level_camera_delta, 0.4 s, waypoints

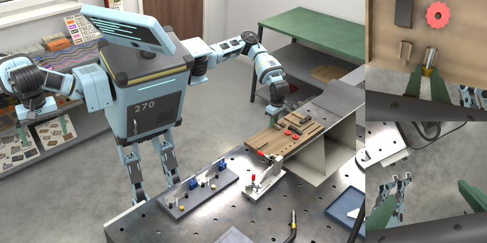R -451 700 884, 0 100 0, -88 0 -48, 110. L 441 1090 1444, 0 100 0, -76 0 -65, 16. Base. Camera 1125, -1 59 80, 100 2 0

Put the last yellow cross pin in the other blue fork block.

L486472490500500500484 B500500500
